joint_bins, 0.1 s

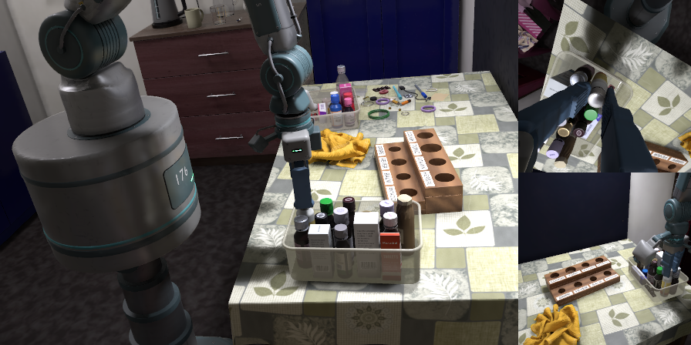R joints 10 40 129 0 11 -21, 429 -70 126, 0 0 -100, -18 98 0, 23. Torso joints 266. Base. Camera 582 -922 625, -23 86 -45, 97 18 -15

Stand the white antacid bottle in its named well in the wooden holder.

128 120 129 128 134 128 59 128 128 128 128
